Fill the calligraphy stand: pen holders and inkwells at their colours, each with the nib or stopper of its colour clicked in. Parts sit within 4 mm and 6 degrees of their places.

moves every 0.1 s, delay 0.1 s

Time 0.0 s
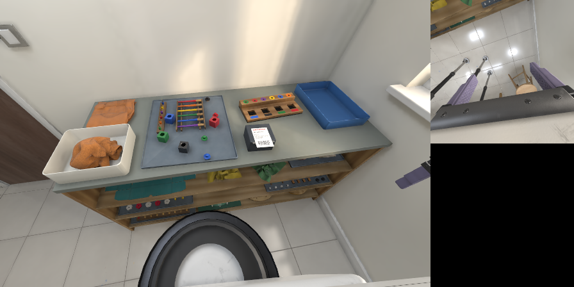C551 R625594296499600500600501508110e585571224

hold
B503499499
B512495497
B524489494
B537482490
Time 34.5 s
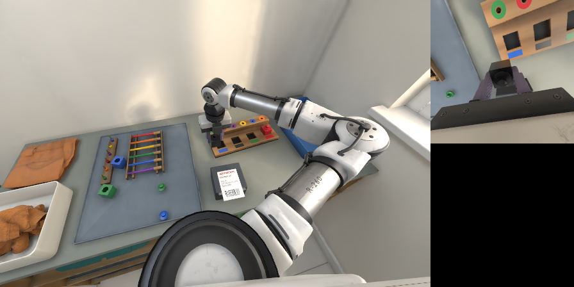C551 R505634366499600500596501527040e571569304

R548518538500495499500e501512500
R540526532501496500500e500517502
R525530521501497500500e499517503
R512527511e499513502
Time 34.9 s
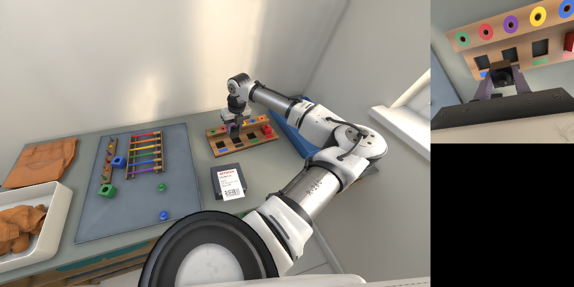C551 R522640379499600499595501533040e571573304

R502519503
R500510501
R499505500
hold
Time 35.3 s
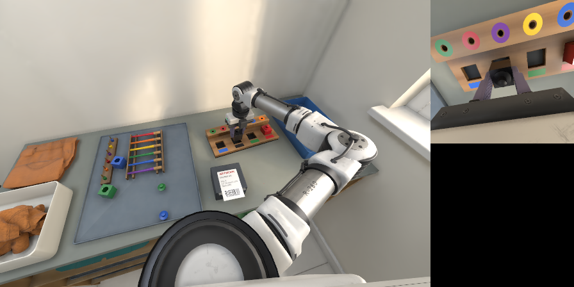C551 R525648382500600500594500534040e571577305

hold
hold
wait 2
R501502500499499500500
R501504500
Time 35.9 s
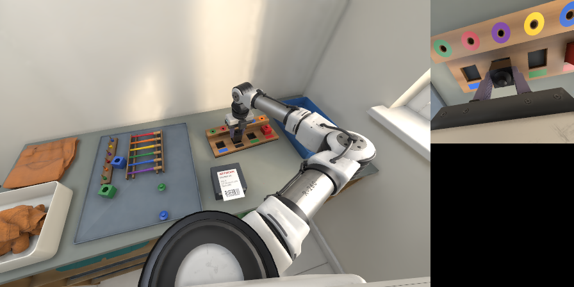C551 R525649382500600500594500534040e571577305

R501507500
R500508500
R500509500
R500510500500500499500
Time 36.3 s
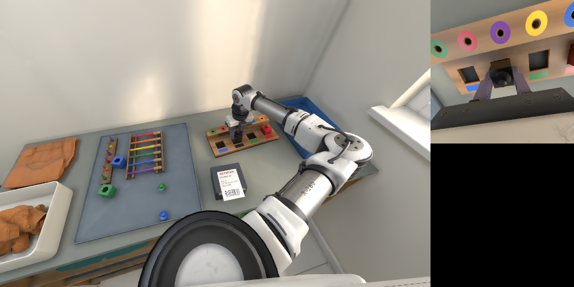C551 R525651382500600499594501535040e571578306

R500510500
R500508500
R500504500
hold
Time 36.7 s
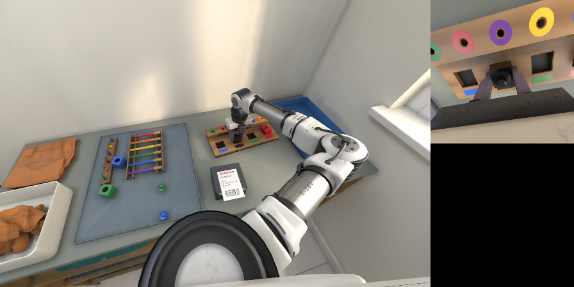C551 R525655382500600499594500535040e570581306

hold
R500501500500500500518
hold
hold
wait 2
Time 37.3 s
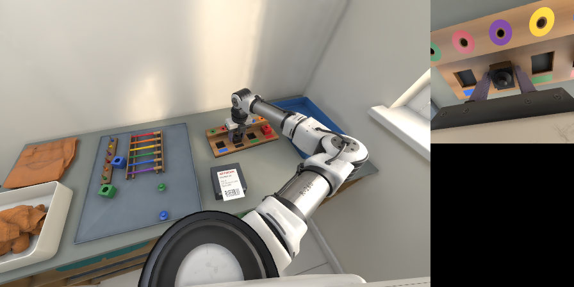C551 R525655382500600499594500535058e570581306

hold
R500495500
R500486500
R496473497e502484499
R488462491500501500500e502477497
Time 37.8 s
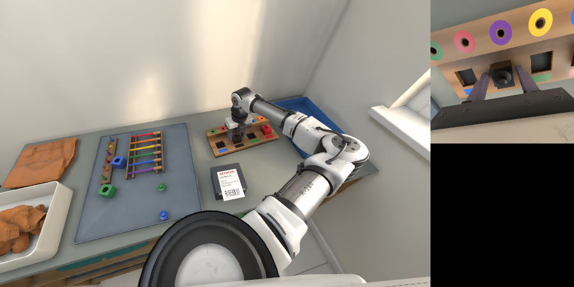C551 R525653382500600499594500535058e571580306

R475462481500503500470e501477498
R460474469500504501500e501483497
R450487462500505501500
R446496459499505500500
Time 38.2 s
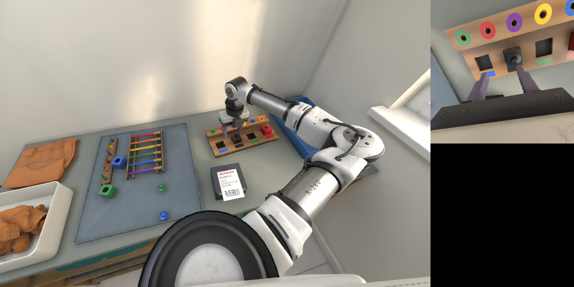C551 R516640375500600500595500532058e571571305

R445498459499505500500
R445500458500505501500e488497514
R445501458500505501500e486498517
R445501458500505501500e480498522
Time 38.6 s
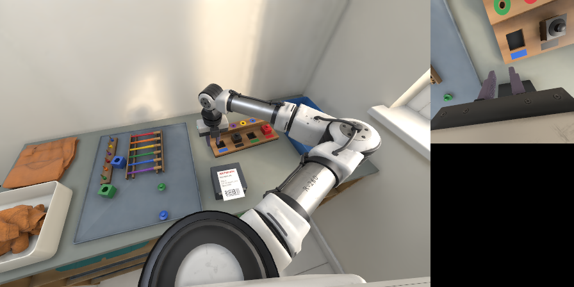C551 R495638359501600500597499525028e569570308

R444501458499505501500e475500526
R445501458499505501500e470498528
R445500458500506501500
R446501458500506501500
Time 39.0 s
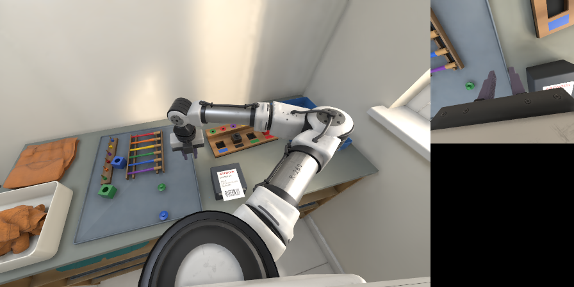C551 R473638342500600500598500518028e559569318

R448505460500505501500
R453512464499504501500e455507528
R464517472499503500500
R478519483500502500500
